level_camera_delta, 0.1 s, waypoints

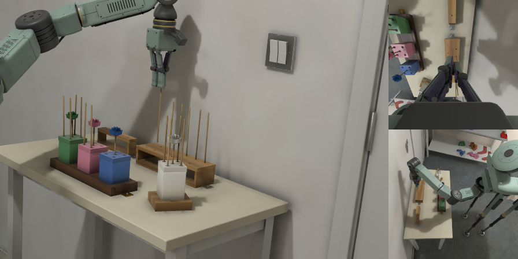R -73 273 1689, 0 100 1, 72 -1 70, 2. Base. Camera 520, 2 23 97, 100 -8 0

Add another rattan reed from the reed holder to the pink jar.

R458486448499500500498 B501500500
